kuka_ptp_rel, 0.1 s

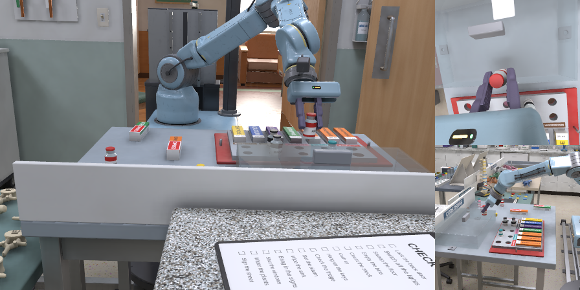R joints -66 55 -63 84 -111 -41 -2, 661 321 981, 59 5 -81, 8 -100 0, 24. Torso joints 488. Base. Camera 1495 142 1189, -95 0 -30, -1 100 3

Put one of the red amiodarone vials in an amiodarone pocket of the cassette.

PTP_REL {A1 -2.63, A2 0.71, A3 -1.09, A4 -0.09, A5 -0.83, A6 -0.61, A7 3.48}
GRIP(22.2)
